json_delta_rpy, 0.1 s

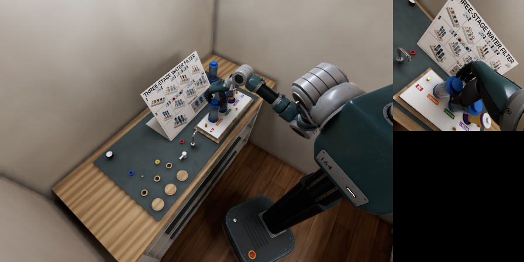R 116 -565 182, -1 0 -100, 67 -74 -1, 49, tips 15 15 124, 21 80 125, 4 78 125, -12 78 122, -28 80 109. Base. Camera 480 54 954, -22 -52 -82, -92 39 0

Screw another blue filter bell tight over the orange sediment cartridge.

{"arm": {"rotation": {"roll": -0.1, "pitch": 0.2, "yaw": 11.1}, "grip": 0.41, "thumb": {"thumb_x": 0.3, "thumb_y": 4.2, "thumb_z": 0.0}, "ring": {"ring_x": 0.0, "ring_y": -2.0, "ring_z": 0.0}, "little": {"little_x": 0.0, "little_y": -1.6, "little_z": 0.0}}}
